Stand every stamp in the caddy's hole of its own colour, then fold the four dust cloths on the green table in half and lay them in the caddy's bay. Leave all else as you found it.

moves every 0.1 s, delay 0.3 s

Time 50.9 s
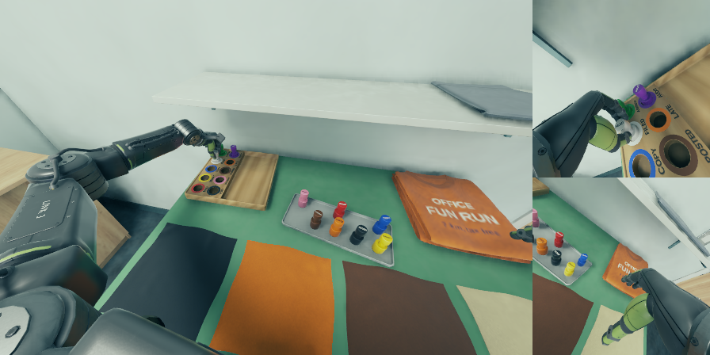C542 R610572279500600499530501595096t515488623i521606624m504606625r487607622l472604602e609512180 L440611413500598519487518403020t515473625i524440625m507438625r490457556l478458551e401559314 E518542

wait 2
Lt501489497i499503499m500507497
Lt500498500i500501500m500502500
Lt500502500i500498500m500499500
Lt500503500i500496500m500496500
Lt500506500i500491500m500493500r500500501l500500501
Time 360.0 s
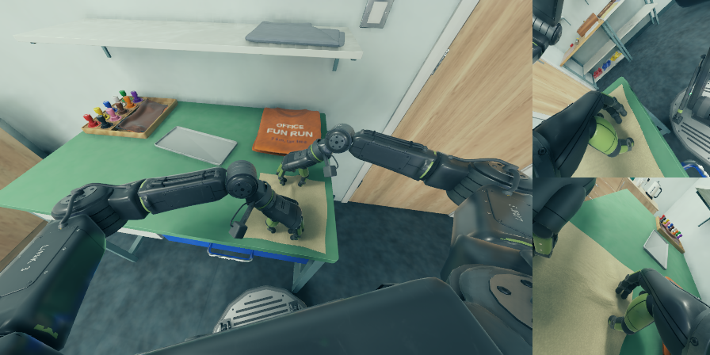C550 R519622347500600500402500519040t515515625i524572626m507568626r490540566l479539559e605569302 L510621302501600500402501518036t515485625i524429626m506438626r490460566l479461560e414577292 E488550

Rt502523496i499487497m499490496r500501498l500500498 Lm500506500
Rt503536489i498481494m499484492r500500497 Lm500506500
Rt503535487i498480494m499484492l501500497 Lm500506499
Ri498485495m499488495r500500497 Lm500506499
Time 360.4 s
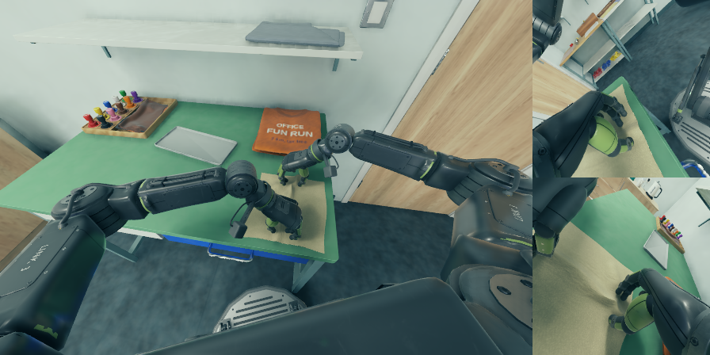C550 R520622347501600500402501519026t516523624i523567625m506561624r490540565l478540559e605569302 L510621302501600500402501519031t515484624i524429625m507445626r490460566l479461560e414577292 E488550

R500502500t501517493r500500497l501501498 Lt501490499i499503500m499503498
Rt501519492i498487496m500488496r500500497l500500498 Lt502475495i499510498m499508495r500499498l500500498
R501503500t502520491i499486496m501487495r500500497l500500498 Lt503463488i498518495m498513491r500500497
Rt502521490i499485495m501486494l500500498 Lt504467487i498519494m498515492r500500497l501500497
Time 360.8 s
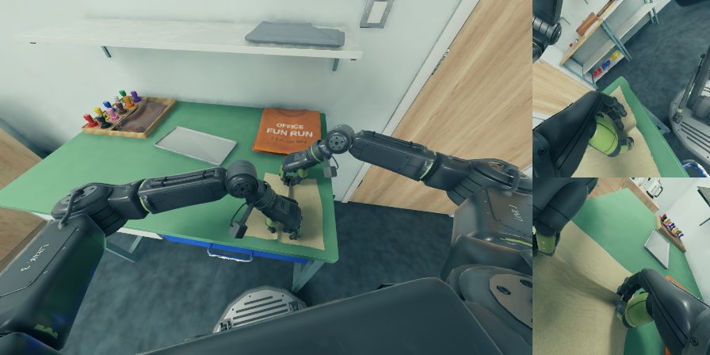C550 R520622347501600500402501519000t517541619i522556623m504553621r491540561l479540556e605569302 L510621302501600500402501519027t515483624i524430625m506452625r490460566l479461560e414577292 E488550

Rt502523489i498484494m502486493r499501498l500501498 L498502499t503474489i498514496m498514493r500500497
Rt501523489i496483494m501490495r499501498l500501498 L499502499m498515492r500500497l501500498
Rm501489495 Lt500476489i499510497r500500497l500500498
R501504498t500524488i496482493m500488494r500501499l500501499 L498502499t499477489i499511496r500500497l500500498
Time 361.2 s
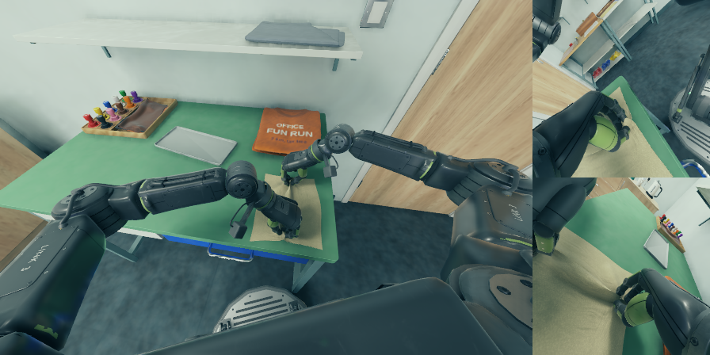C550 R520622347501600500402501519000t519542620i524555624m504546621r490540558l479540553e605569302 L510621302501600500402501519000t519462621i522444622m506456623r490460562l479461557e414577292 E488550

R501504499t500526487i497481492l500501499 Lt499476489i499512496r500499497l500500498
Rm499488493r500502499 L499503499t499476488r500499497l500499498
Rt500527487i495481492 Lt499475488i498513495l500499498
R501503501i500480491 Lr500499498l500499498
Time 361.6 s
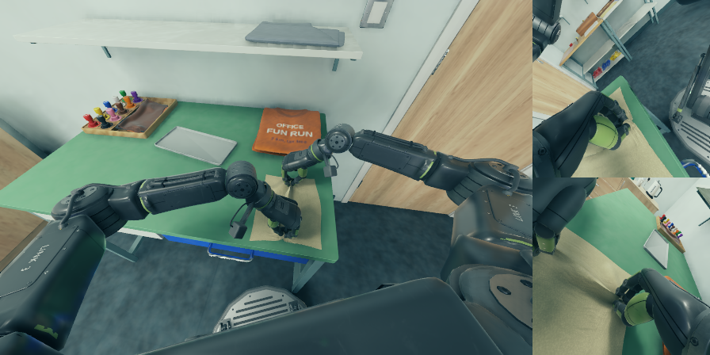C550 R520622347501600500402501519000t520542621i525554625m505543621r490541557l478542551e605569302 L510621302501600500402501519000t520459621i523445623m505458622r490460559l479460554e414577292 E488550

Rt500527486i500479491m499489493
R500504498t499528486 L499503498i497513494r500498499l500499499
Rt497528485m499495497 L499502498
Rt497529485i494478490m499496498 Li498514494
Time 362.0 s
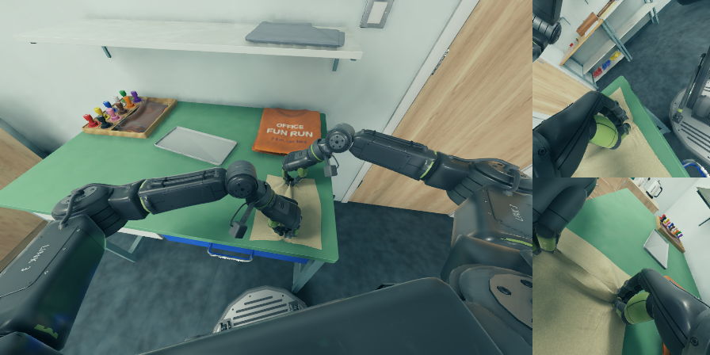C550 R520622347501600500402501519000t523542621i525555626m505537618r490543556l478542551e605569302 L510621302501600500402501519000t520459621i523445624m505458623r490459556l478459552e414577292 E488550

hold
Ri494477490 L499502499
Rt498530484 Lt499474487
R500504498
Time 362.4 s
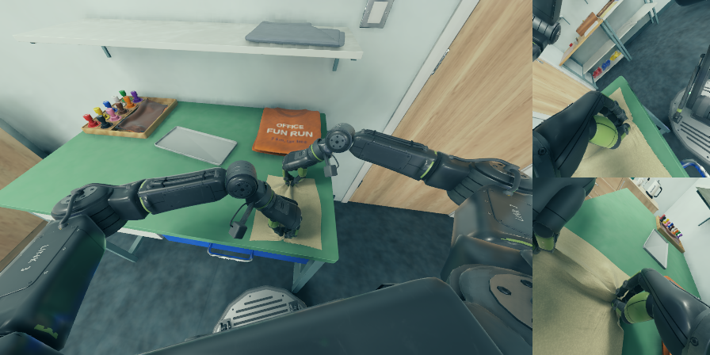C550 R520622347501600500402501519000t523542622i524555626m505535618r490543556l478542551e605569302 L510621302501600500402501519000t520459621i523445624m505458623r490457556l478458551e414577292 E488550

R500503498i494477489m499496497
Ri494476489
Rt498531483
hold
R500504497
hold
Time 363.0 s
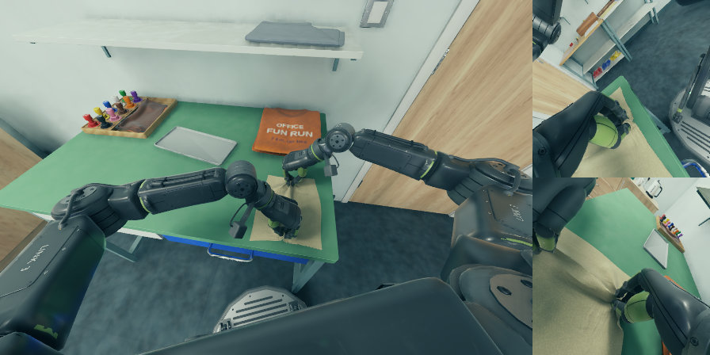C550 R520621347501600500402501519000t523541623i524554627m504535618r490543556l478542551e605569302 L510621302501600500402501518000t520459621i524445624m505458623r490457556l478458551e414577292 E488550

L499503498
hold
hold
L499502498
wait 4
R500501497 L499500498
R500498497 L499497498
R500494497500500500500 L499493499500500499500
R500489498500501501500 L499489499500500498500
R499485498500501502500 L499485498500499498500
R499483497501502503500 L499483498499499497500
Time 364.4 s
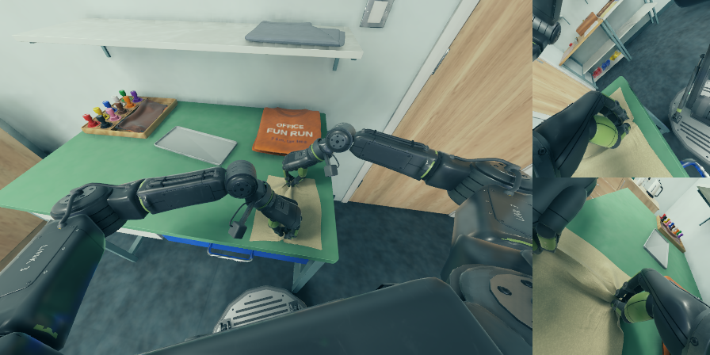C550 R520621346501600500402501519000t523542623i524554627m504535618r490543556l478542551e606568301 L510620301501600500402501518000t520459621i524445624m505458623r490457556l478458551e413577292 E488550

R500482498501503504500 L498482500499499496500
R501481499501503505500 L498481500499498496500
R500480499501504506500 L498481499499498495500
R500480498502505506500 L498481499499498494500
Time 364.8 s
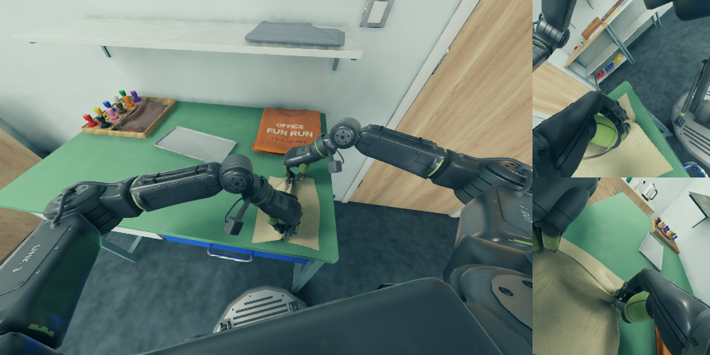C550 R520615346498600500402498522000t523542623i524554627m504535618r490543556l478542551e607567300 L510614301505600499402505517000t520459621i524445624m505458623r490457556l478458551e412575292 E488550

R501481498502505507500 L498481499499497492500
R501481498503506508500 L498481499499496491500
R501481497503507510500 L498481499499496490500
R501482497504507511500 L497482499499496489500
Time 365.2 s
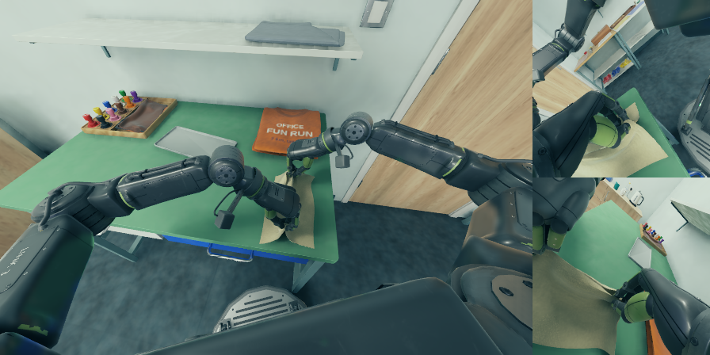C550 R520606346487599503405487529000t523542623i524554627m504535618r490543556l478542551e612564296 L509605301515599498402515513000t520459621i524444624m505458623r490457556l478458551e408575290 E488550

R502482497505508511500 L497483499499496489500
R501483497505509510500 L497483499499496489500
R501485497504508510500 L497485499499496489500
R501487498504506509500 L498488498499497490500
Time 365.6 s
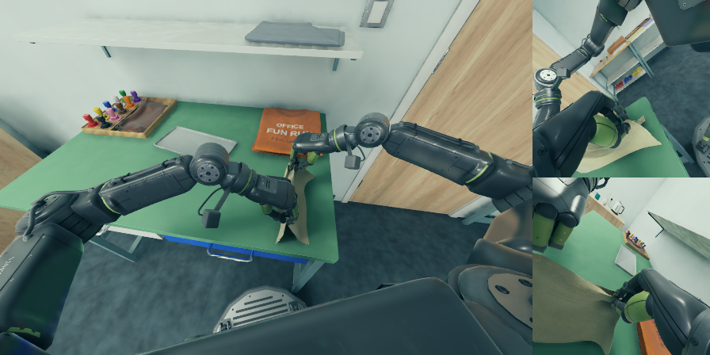C550 R521598346473596512412471538000t523542623i525554627m504535618r490543556l478542551e617562289 L509598301530595498405530507000t520458621i524444624m505458623r490457556l478458551e402577286 E488550

R501491498504505506500 L498491499499498493500
R500493498503504504500 L499494499500498495500
R499496499501502503500 L499496499e496499498
hold
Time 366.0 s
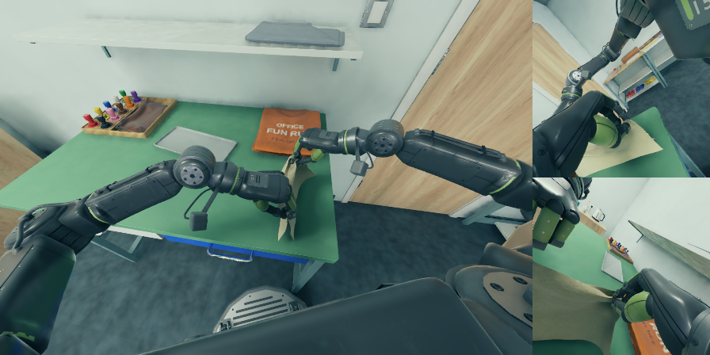C550 R521593346463591521421458544000t523542623i525554627m504535618r490543556l478542551e621560283 L509592301543590499410543502000t520458621i524444624m505458623r490457556l478458551e399581282 E488550

hold
hold
hold
hold
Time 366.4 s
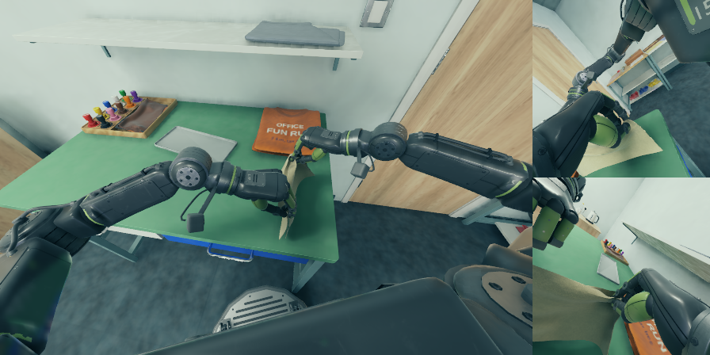C550 R521592346461589522423455545000t523542623i525554627m504535618r490543556l478542551e621559283 L509591301545589499411545501000t520458621i524444624m505458623r490457556l478458551e398580281 E488550

hold
hold
hold
hold
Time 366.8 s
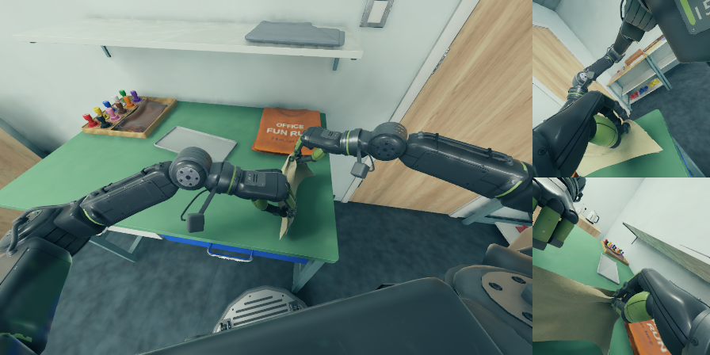C550 R521592346461589522423455545000t523542623i525554627m504535618r490543556l478542551e621559283 L509591301545589499411545501000t520458621i524444624m505458623r490457556l478458551e398580281 E488550

hold
hold
hold
hold
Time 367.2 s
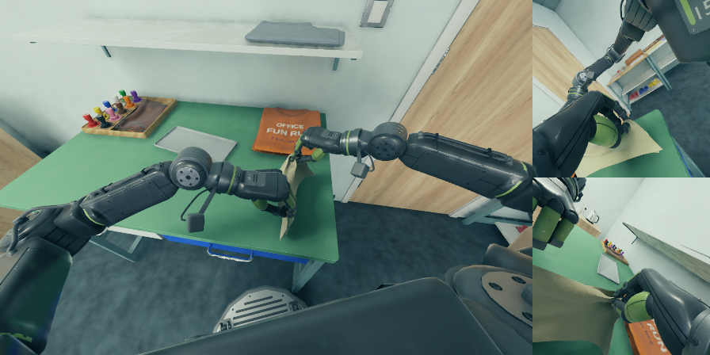C550 R521592346461589522423455545000t523542623i525554627m504535618r490543556l478542551e621559283 L509591301545589499411545501000t520458621i524444624m505458623r490457556l478458551e398580281 E488550

hold
hold
R503498499501500500500 L502498500500500499500
R507496501501500501500 L506496501500500498500
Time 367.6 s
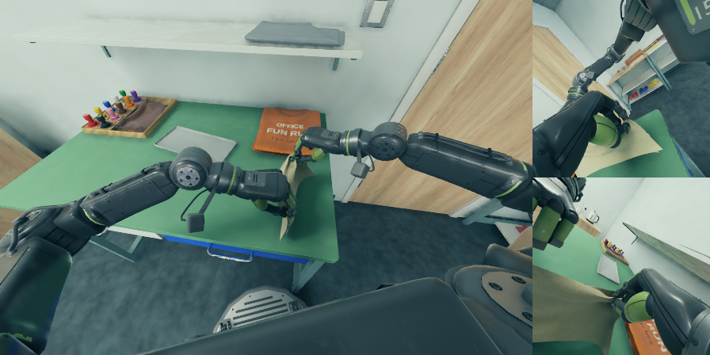C550 R521592346461589522423455545000t523542623i525554627m504535618r490543556l478542551e621559283 L509591301545589499411545501000t520458621i524444624m505458623r490457556l478458551e398580281 E488550

R511495502502500502500 L510495502500500498500
R514494503502500503500 L513494503500500497500
R518492504502500503500 L517493504500500496500
R521491505502500503500 L518492505500500496500
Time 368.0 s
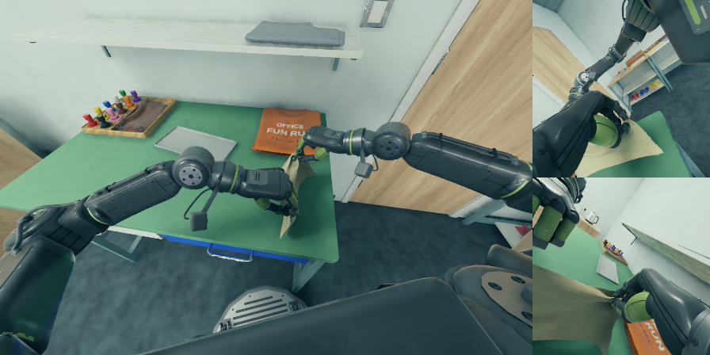C550 R523591346460589523423454545000t523542623i525554627m504535618r490543556l478542551e622559281 L511590302547588499412547501000t520458621i524444624m505458623r490457556l478458551e399581282 E488550

R520492504502501503500 L517492504500500496500
R516493504502501503500 L514493504500499496500
R511494503502500502500t498531483 L510495502
R507495501 L507496501500500498500
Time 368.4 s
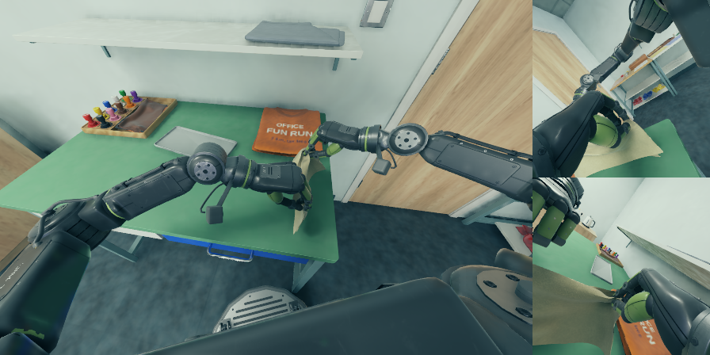C550 R532588349455586526426448543000t523542623i525554627m504535618r490543556l478542551e625555274 L519587305552586499414552501000t520458621i524444624m505458623r490457556l478458551e406582286 E488550

R504497500
L501499499
R499499499500500501500
L499499499
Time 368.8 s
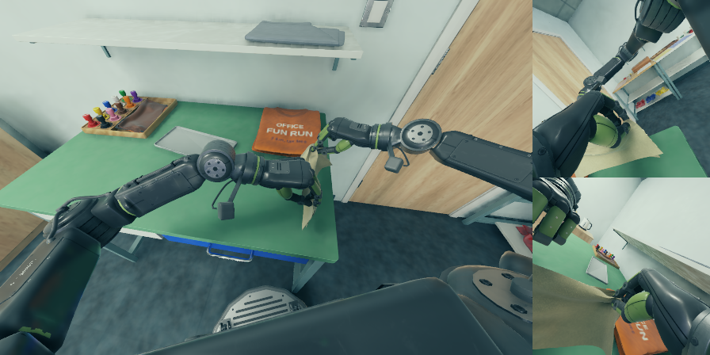C550 R536586350454584527427446542000t523542623i525554627m504535618r490543556l478542551e626553272 L523586306554584499416554501000t520458621i524444624m505458623r490457556l478458551e409582287 E488550

hold
hold
hold
hold
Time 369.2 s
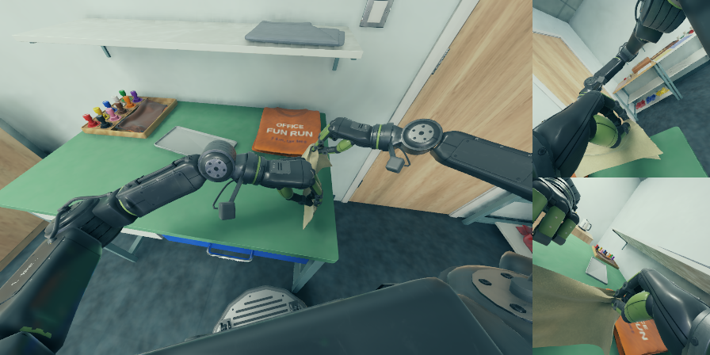C550 R536586350453584527428446542000t523542623i525555627m504535618r490543556l478542551e626553272 L523586306554584499416554501000t520458621i524444624m505458623r490457556l478458551e409582287 E488550

hold
B502502500
B506507501
B511512501
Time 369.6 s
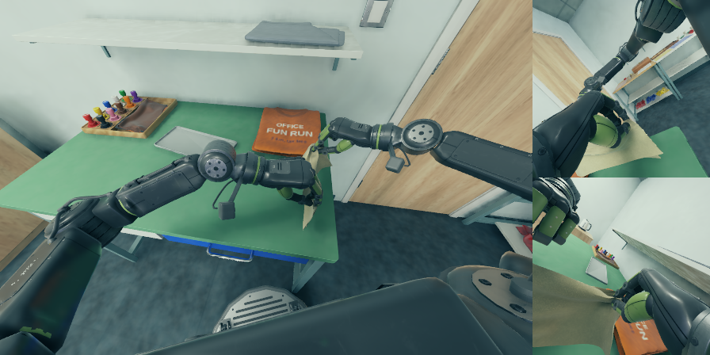C550 R536586350453584527428446542000t523542623i525555627m504535618r490543556l478542551e626553272 L523586306554584499416554501000t520458621i524444624m505458623r490457556l478458551e409582287 E488550

B516517502
B521522502
B525526502
B529531503
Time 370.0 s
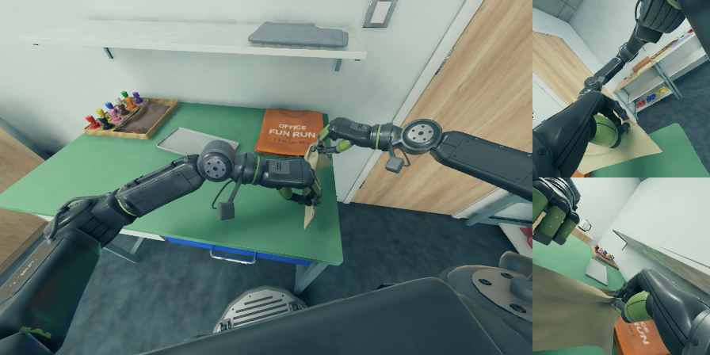C550 R536586350453584527428445542000t523542623i525555627m504535618r490543556l478542551e625553272 L523586306554584499416554501000t520458621i524444624m505458623r490457556l478458551e408582288 E488550

B533535504
B537539504
B540542504
R498499500 B542545504
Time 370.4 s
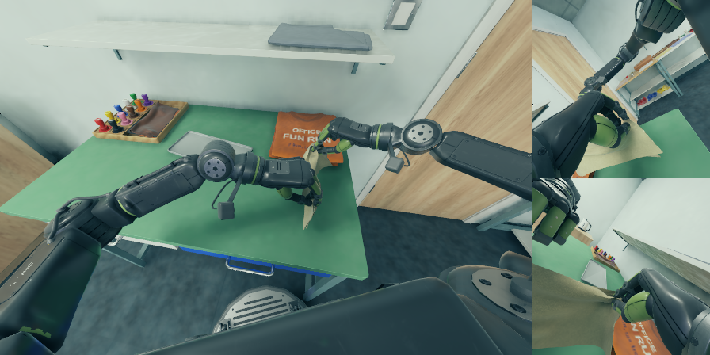C550 R536586350453584527428445542000t523542623i525555627m504535618r490543556l478542551e625553272 L523586306554584499416554501000t520458621i524444624m505458623r490457556l478458551e408583288 E488550

B544547505
B547549505
B548550505
B549552505
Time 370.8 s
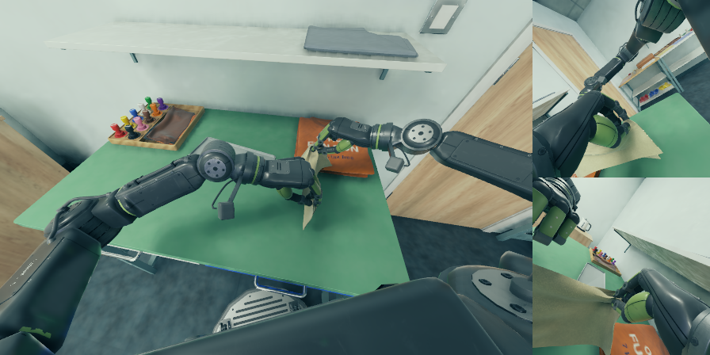C550 R536586350453584527428446542000t523542623i525555627m504535618r490543556l478542551e629553270 L523586306554584499416554501000t520458621i524444624m505458623r490457556l478458551e412582286 E488550

B549553505
B549552505
B549552505
B548551505
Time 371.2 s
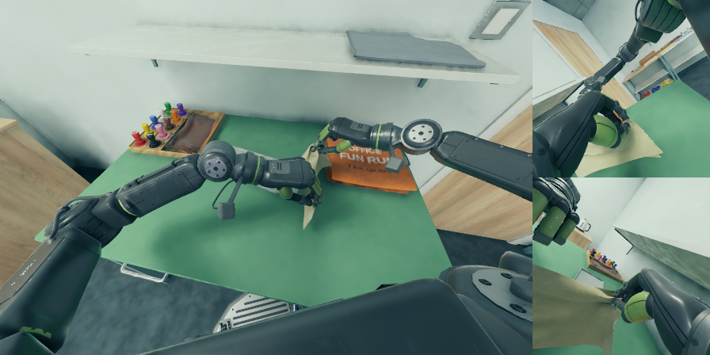C550 R536586350453584527428446542000t523542623i525555627m504535618r490543556l478542551e626553271 L523586306554584499416554501000t520458621i524444624m505458623r490457556l478458551e409582287 E488550

B546550505
B544547505
B543545504
B540542504
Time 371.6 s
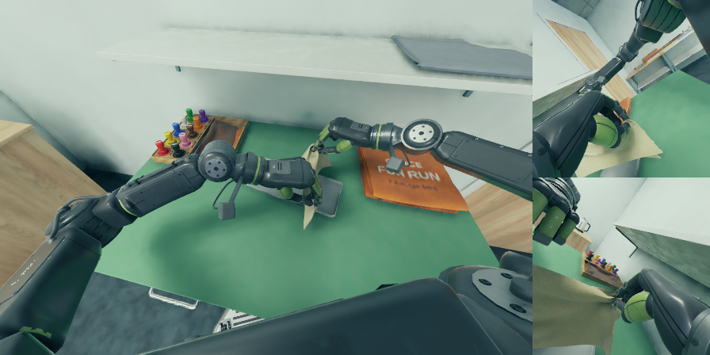C550 R536586350453584527428446542000t523542623i525555627m504535618r490543556l478542551e626553271 L523586306554584499416554501000t520458621i524444624m505458623r490457556l478458551e409582287 E488550

B536539504
B533535504
B529531503
B525527502
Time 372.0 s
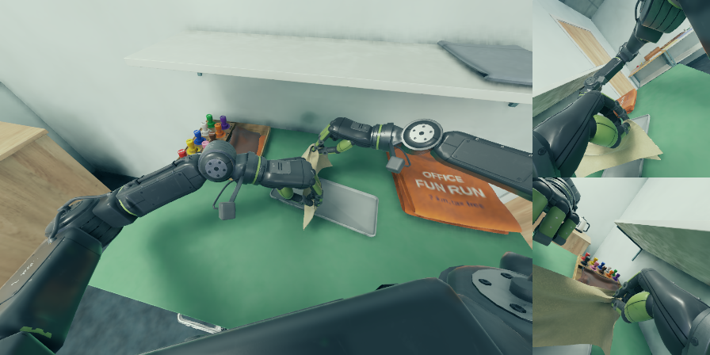C550 R536586350453584527428446542000t523542623i525555627m504535618r490543556l478542551e627553271 L523586306554584499416554500000t520458621i524444624m505458623r490457556l478458551e410582287 E488550

B521522502
B517517502
B512512501
B507507501
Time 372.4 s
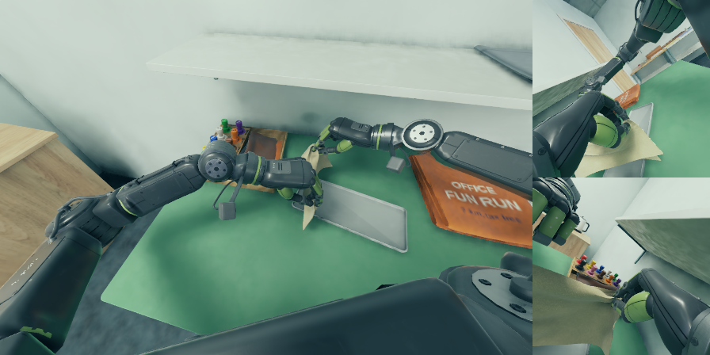C550 R536586350453584527428446542000t523542623i525555627m504535618r490543556l478542551e628553270 L524586306554584499416554501000t520458621i524444624m505458623r490457556l478458551e411582286 E488550

hold
hold
hold
hold
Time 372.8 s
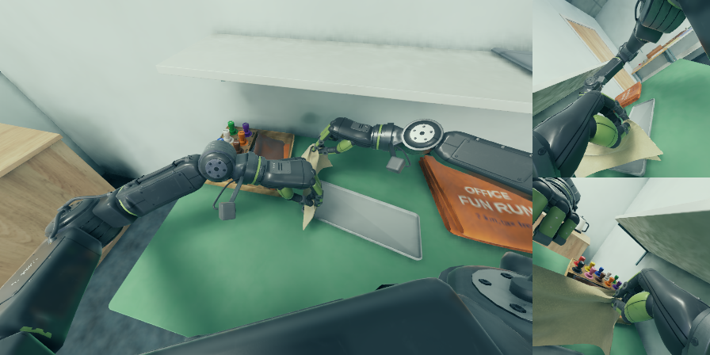C550 R536586350453584527428446542000t523542623i525555627m504535618r490543556l478542551e627553271 L524586306554584499416554501000t520458621i524444624m505458623r490457556l478458551e410582287 E488550

hold
hold
hold
hold
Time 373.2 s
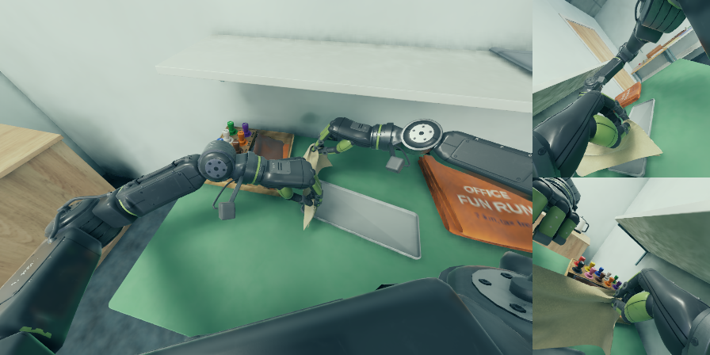C550 R536586350453584527428446542000t523542623i525555627m504535618r490543556l478542551e626553272 L523586306554584499416554501000t520458621i524444624m505458623r490457556l478458551e409582287 E488550

hold
hold
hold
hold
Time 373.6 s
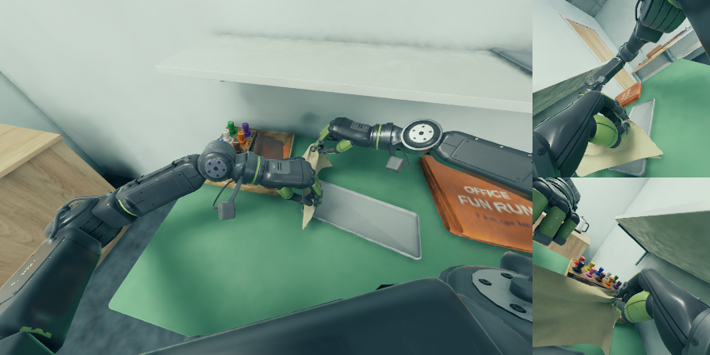C550 R536586350453584527428446542000t523542623i525555627m504535618r490543556l478542551e626553272 L523586306554584499416554501000t520458621i524444624m505458623r490457556l478458551e409582287 E488550

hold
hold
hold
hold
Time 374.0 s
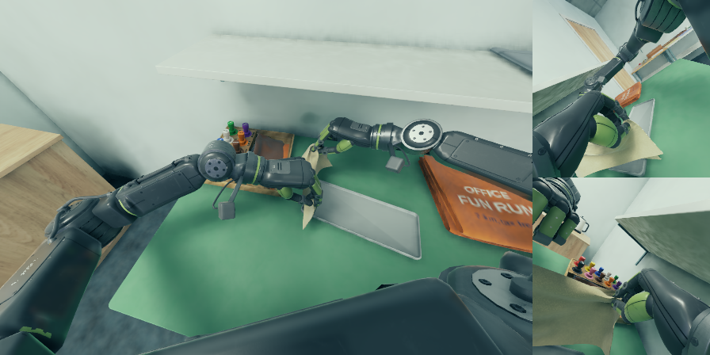C550 R536586350453584527428446542000t523542623i525555627m504535618r490543556l478542551e626553272 L523586306554584499416554501000t520458621i524444624m505458623r490457556l478458551e409582287 E488550

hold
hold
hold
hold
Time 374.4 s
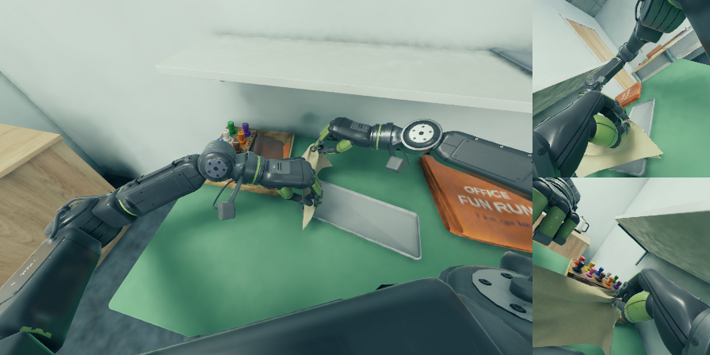C550 R536586350453584527428446542000t523542623i525555627m504535618r490543556l478542551e626553272 L523586306554584499416554501000t520458621i524444624m505458623r490457556l478458551e409582287 E488550

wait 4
R500499501 L500499501
R502498504 L502499504
R503498507 L504499507501499499500
R504498510 L504499509
R505498512 L505499512
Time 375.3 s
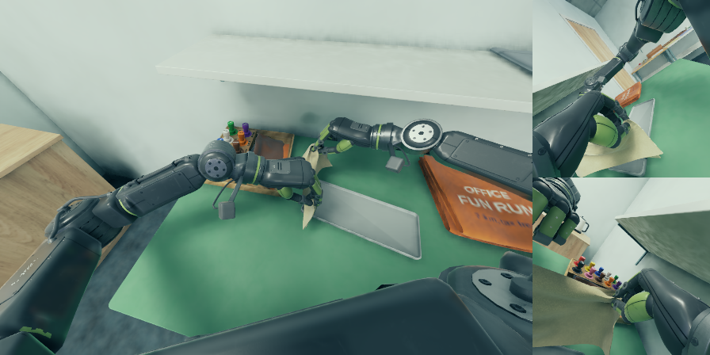C550 R536586350453584527428446542000t523542623i525555627m504535618r490543556l478542551e626553272 L523586306554584499416554501000t520458621i524444624m505458623r490457556l478458551e409582288 E488550

R506498515 L506498515
R506498518 L506498518500500499500
R506498520 L506499520
R506498521 L505499521
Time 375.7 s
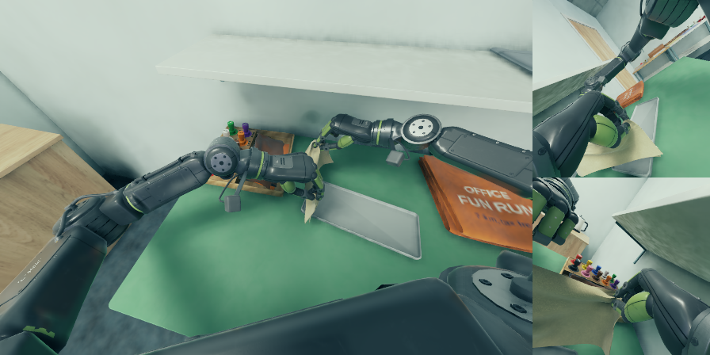C550 R539586356453584527428446542000t523542623i525555627m504535618r490543556l478542551e625556275 L526586312555584500416555500000t520458621i524444624m505458623r490457556l478458551e413583289 E488550

R505498521 L504498520
R504498520501501500500 L503499520
R503498520 L503499520
R503498520 L503498520
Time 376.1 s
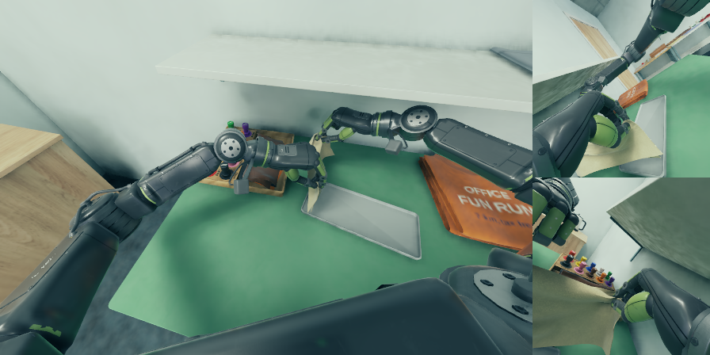C550 R541586365453584527428446542000t523542623i525555627m504535618r490543556l478542551e622559281 L528586321556583499417556500000t520458621i524444624m505458623r490457556l478458551e419583292 E488550

R502498521 L502499521
R501499523500500499500 L501500523
R498501524500500498500 L499500524
R495503525 L496501524501500501500e511491506
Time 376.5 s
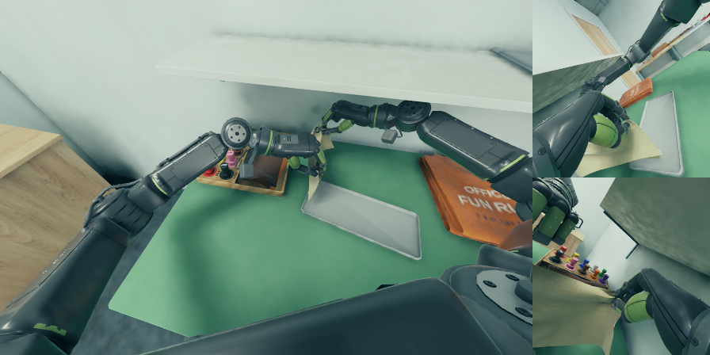C550 R543586373453584528428445542000t523542623i525555627m504535618r490543556l478542551e619562285 L530586329556583499417556500000t520458621i524444624m505458623r490457556l478458551e423582293 E488550

R493504524499501498500e483503522 L493502523501500502500
R491505518499501497500e485500519 L490503518501499502500
R488505513499500497500 L489503512500499502500
R484509507499500497500 L485505508500500504500
